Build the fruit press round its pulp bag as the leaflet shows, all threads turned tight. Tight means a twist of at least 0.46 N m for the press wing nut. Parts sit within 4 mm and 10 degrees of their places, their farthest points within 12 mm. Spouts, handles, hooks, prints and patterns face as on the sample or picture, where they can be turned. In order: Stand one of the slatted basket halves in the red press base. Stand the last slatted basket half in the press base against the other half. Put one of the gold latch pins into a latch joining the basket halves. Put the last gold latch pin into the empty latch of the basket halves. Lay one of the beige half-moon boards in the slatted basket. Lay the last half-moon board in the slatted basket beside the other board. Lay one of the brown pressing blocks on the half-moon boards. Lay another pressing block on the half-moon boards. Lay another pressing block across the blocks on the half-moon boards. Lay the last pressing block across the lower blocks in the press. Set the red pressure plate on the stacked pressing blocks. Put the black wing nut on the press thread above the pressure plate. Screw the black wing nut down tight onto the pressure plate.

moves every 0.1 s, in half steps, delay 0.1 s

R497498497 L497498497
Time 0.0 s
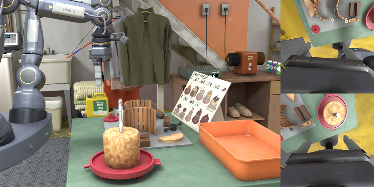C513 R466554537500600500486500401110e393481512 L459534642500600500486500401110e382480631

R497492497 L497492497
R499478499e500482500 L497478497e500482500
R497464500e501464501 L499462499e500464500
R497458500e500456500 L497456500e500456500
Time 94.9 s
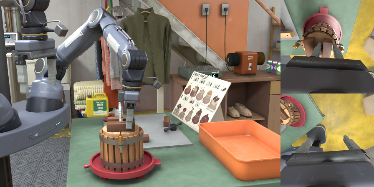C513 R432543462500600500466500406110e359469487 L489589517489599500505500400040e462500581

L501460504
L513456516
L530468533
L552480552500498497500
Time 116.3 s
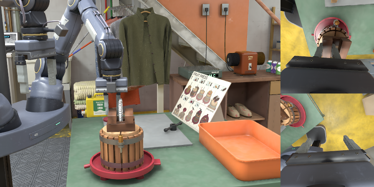C513 R432543462500600500466500406110e359469487 L475582528500600500600500504028e442480585

hold
hold
hold
hold
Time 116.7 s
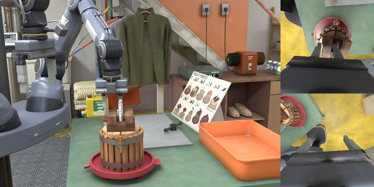C513 R432543462500600500466500406110e359469487 L475582528499600500600500504040e442480585

hold
L499476504
L499456507
L500456525500502500500e490484535
L498468549500506500500e490484549
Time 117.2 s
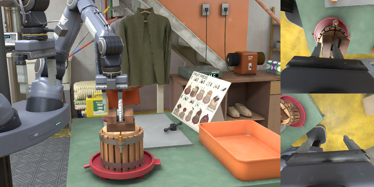C513 R431543462500600500466500406110e359469487 L475576529500600500600500503040e440478589

L497488579500506500500e487480561
L495510600500506500500e484480566
L491522607500506500500e483484565
L488526607500508500500e481488564
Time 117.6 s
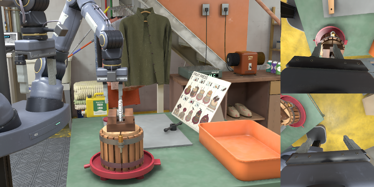C513 R432543462500600500466500406110e359469487 L474576550500600500600500498040e437473603

L487528606500508500500
L487530606500506500516
L487530603500506500500
L487530603500506500500
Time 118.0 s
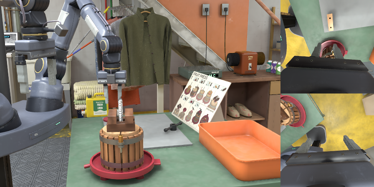C513 R432543462500600500466500406110e359469487 L472582570500600499600500493040e432472616

L487530603501506499500
L486530605503508500500
L486530605501508501500
L487530603500506500500
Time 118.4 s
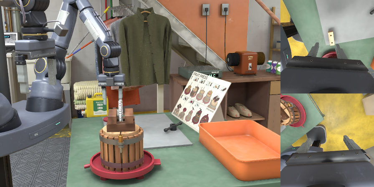C513 R432543462500600500466500406110e359469487 L469590596500600500599500487056e427471625

L487530603500506500500
L486530605500506500500
L487530603501506499500
L486530605501508499500
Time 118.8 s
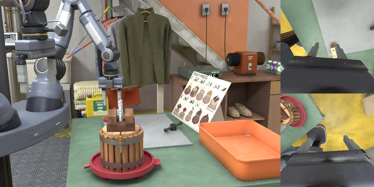C513 R432543462500600500466500406110e359469487 L466597619500600500599500483056e426472631

L486530602500508500500
L487530603501508501500
L487530603501506501500
L486530605501506499500
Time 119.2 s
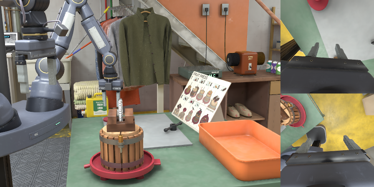C513 R432543462500600500466500406110e359469487 L464603638500600500598500478056e429475636

L486530605501508499500
L487530600500508500500
L487534598500508500500
L487536589501508499500
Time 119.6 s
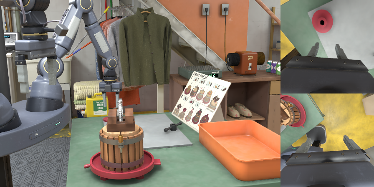C513 R432543462500600500466500406110e359469487 L461611663500600499596500473056e433482646

L490534566
L494526537500504500500
L496514516
hold
